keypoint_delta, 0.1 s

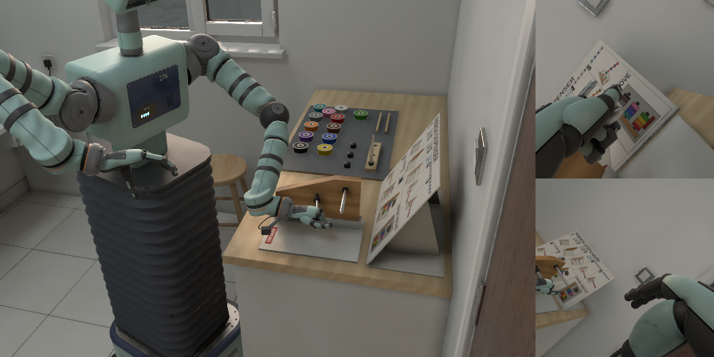R -263 536 914, 49 86 8, 85 -50 14, 81, tips 13 -10 103, 18 89 104, 3 90 105. L 121 832 1111, 61 78 -13, -76 62 20, 0, tips 45 -84 65, 19 -39 47, 4 -37 45. Base. Camera 875, -2 51 86, 100 5 0

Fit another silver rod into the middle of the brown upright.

R500500500t500500500i500500500m500500500 L499498503499499492499499492t500500500i500498499m500499499 B500500500
